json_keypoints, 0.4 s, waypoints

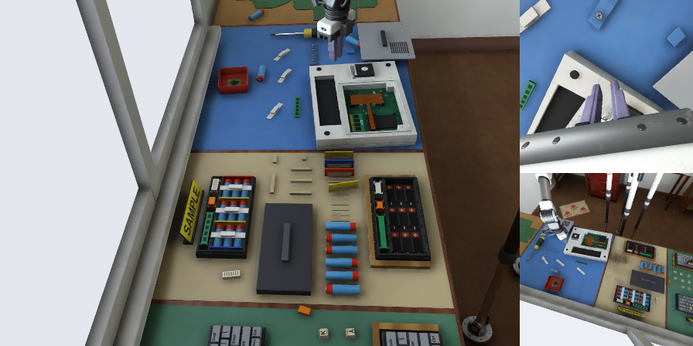R 733 188 831, -1 0 -100, 5 -100 0, 14. Base. Camera -135 1232 1679, 56 -46 -69, -69 -72 -8
{"arm": {"points": [733.7, 187.4, 950.6, 731.8, 204.8, 830.6, 733.6, 170.4, 830.6]}, "base": [0.0, 0.0, 0.000]}

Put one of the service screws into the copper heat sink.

{"arm": {"points": [852.2, 130.9, 946.5, 843.1, 145.2, 826.4, 861.0, 115.7, 826.5]}}
